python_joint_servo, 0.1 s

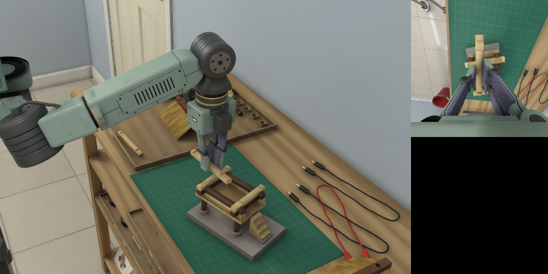R joints 95 108 -74 84 -73 107 -105, 566 -410 150, 0 0 -100, 99 15 0, 13. Torso joints 591. Base. Camera 159 -1139 779, 39 73 -56, 88 -47 1
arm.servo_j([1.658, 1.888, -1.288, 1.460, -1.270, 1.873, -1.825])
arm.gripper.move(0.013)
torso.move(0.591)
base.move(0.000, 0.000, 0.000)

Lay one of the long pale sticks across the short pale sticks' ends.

arm.servo_j([1.634, 1.873, -1.307, 1.341, -1.329, 1.886, -2.065])
arm.gripper.move(0.000)
